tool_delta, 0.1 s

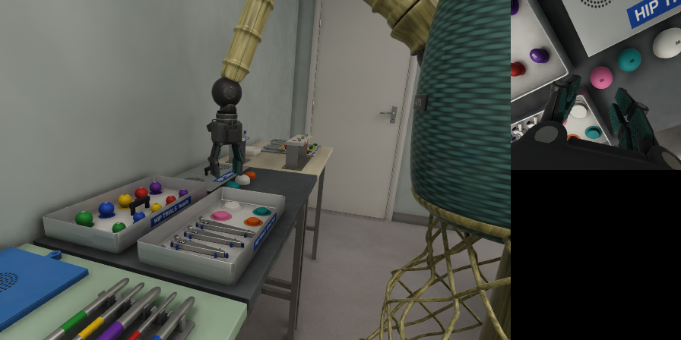R -80 230 872, 1 100 0, 87 -1 49, 61. Base. Camera 320, 1 25 97, 100 -4 0

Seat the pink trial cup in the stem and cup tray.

R518509512500501502500 B500500500
